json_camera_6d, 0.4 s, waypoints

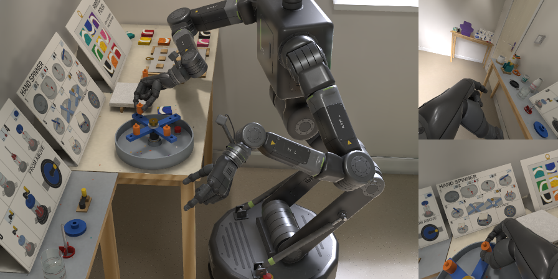R -224 -111 1972, -43 89 -15, -83 -32 46, 8, tips 16 31 124, 16 62 125, 7 45 63, -10 42 56, -21 41 51. L -55 139 1545, -82 49 29, -6 -57 82, 60, tips 15 4 124, 15 -98 125, 6 -43 75, -10 -40 66, -21 -39 60. Base. Camera 1162, 0 -82 -57
{"right": {"position": [-0.224, -0.111, 1.972], "rotation": [-0.360, -0.322, -0.876, -0.829, -0.319, 0.458], "gripper": 0.008, "thumb": [0.016, 0.031, 0.124], "index": [0.016, 0.062, 0.125], "middle": [0.007, 0.045, 0.063], "ring": [-0.010, 0.042, 0.056], "little": [-0.021, 0.041, 0.051]}, "left": {"position": [-0.055, 0.139, 1.545], "rotation": [-0.567, -0.658, -0.495, -0.056, -0.569, 0.820], "gripper": 0.060, "thumb": [0.015, 0.004, 0.124], "index": [0.015, -0.098, 0.125], "middle": [0.006, -0.043, 0.075], "ring": [-0.010, -0.040, 0.066], "little": [-0.021, -0.039, 0.060]}, "base": [0.000, 0.000, 0.000]}

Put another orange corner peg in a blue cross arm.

{"right": {"position": [-0.223, -0.105, 1.968], "rotation": [-0.359, -0.324, -0.875, -0.830, -0.319, 0.458], "gripper": 0.000, "thumb": [0.017, 0.044, 0.121], "index": [0.018, 0.049, 0.121], "middle": [0.007, 0.045, 0.063], "ring": [-0.010, 0.041, 0.057], "little": [-0.021, 0.041, 0.051]}, "left": {"position": [-0.055, 0.138, 1.546], "rotation": [-0.566, -0.660, -0.494, -0.055, -0.568, 0.821], "gripper": 0.060, "thumb": [0.015, 0.004, 0.124], "index": [0.015, -0.098, 0.125], "middle": [0.006, -0.043, 0.075], "ring": [-0.010, -0.040, 0.067], "little": [-0.021, -0.039, 0.060]}, "base": [0.000, 0.000, 0.000]}
